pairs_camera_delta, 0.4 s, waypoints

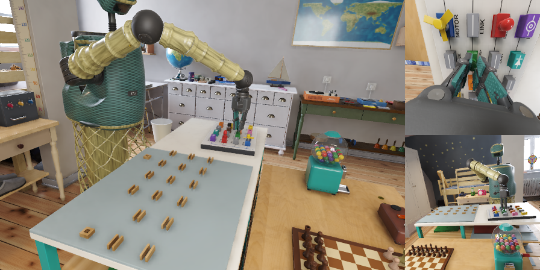R 182 -45 1187, -5 94 34, -86 -21 46, 13. Base. Camera 441, 5 -94 -34

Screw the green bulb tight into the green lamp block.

position x=+1 y=+3 z=+1 rotation rx=-2.5 ry=+46.0 rz=+16.9 grip=-4 | base forward=+0 left=+0 turn_left=+0.0
